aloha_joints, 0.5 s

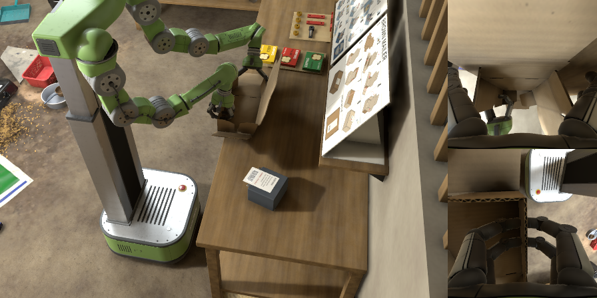R joints -45 8 35 62 131 142 -8, 373 134 828, -15 0 -99, -99 0 15, 0, tips 18 -8 130, 18 6 130, -18 7 130, -18 -8 130. L joints 40 16 34 36 157 146 -92, 467 345 817, 1 -69 -72, 100 1 0, 126, tips 18 101 127, 18 -103 129, -18 -101 129, -18 103 128. Torso joints 720. Base. Camera 740 -1252 2286, -16 63 -76, 98 21 -4
[0.697, 0.274, 0.587, 0.627, 2.739, 2.546, -1.609, 1.00, 0.018, 0.101, 0.127, 0.018, -0.103, 0.129, -0.018, -0.101, 0.129, -0.018, 0.103, 0.128, -0.788, 0.131, 0.604, 1.081, 2.287, 2.479, -0.145, 0.00, 0.018, -0.008, 0.130, 0.018, 0.006, 0.130, -0.018, 0.007, 0.130, -0.018, -0.008, 0.130, 0.720, 0.000, 0.000, 0.000]

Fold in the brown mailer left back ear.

[0.790, -0.064, 0.899, 0.674, 2.531, 2.749, -1.846, 1.00, 0.018, 0.101, 0.127, 0.018, -0.103, 0.129, -0.018, -0.102, 0.129, -0.018, 0.102, 0.129, -0.785, 0.141, 0.596, 1.070, 2.295, 2.477, -0.147, 0.00, 0.018, 0.006, 0.120, 0.018, -0.015, 0.115, -0.018, -0.015, 0.115, -0.018, 0.015, 0.113, 0.720, 0.000, 0.000, 0.000]
